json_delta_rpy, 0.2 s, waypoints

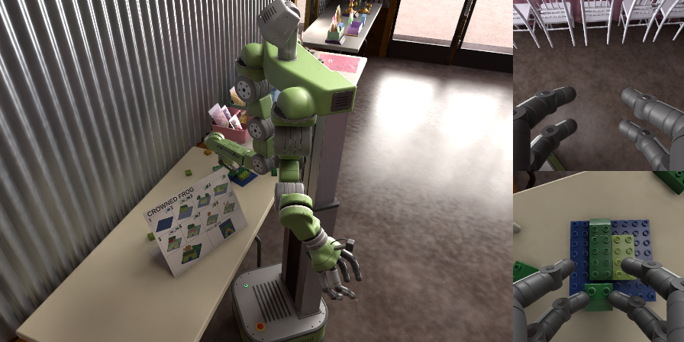R 104 -468 76, -41 -26 -88, -54 84 0, 44, tips 18 -30 147, 18 30 147, -18 17 145, -18 -18 145. L 73 606 450, -45 46 -77, 71 71 0, 43, tips 18 30 146, 18 -30 147, -18 -30 147, -18 30 147. Base. Camera 487 1104 1279, -24 -76 -60, -95 30 1

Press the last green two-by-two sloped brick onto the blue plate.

{"right": {"position": {"x": 0.3, "y": 0.1, "z": -1.0}, "rotation": {"roll": 0.0, "pitch": 0.0, "yaw": -0.1}, "thumb": {"thumb_x": 0.0, "thumb_y": 0.1, "thumb_z": 0.1}, "index": {"index_x": 0.0, "index_y": 0.5, "index_z": 0.2}, "middle": {"middle_x": 0.0, "middle_y": -15.0, "middle_z": -6.0}, "ring": {"ring_x": 0.0, "ring_y": 14.9, "ring_z": -6.0}}, "left": {"position": {"x": 0.0, "y": -0.1, "z": 0.1}, "thumb": {"thumb_x": 0.0, "thumb_y": 0.2, "thumb_z": 0.0}, "index": {"index_x": 0.0, "index_y": -0.3, "index_z": -0.6}, "middle": {"middle_x": 0.0, "middle_y": -0.3, "middle_z": -0.6}, "ring": {"ring_x": 0.0, "ring_y": 0.3, "ring_z": -0.6}}}
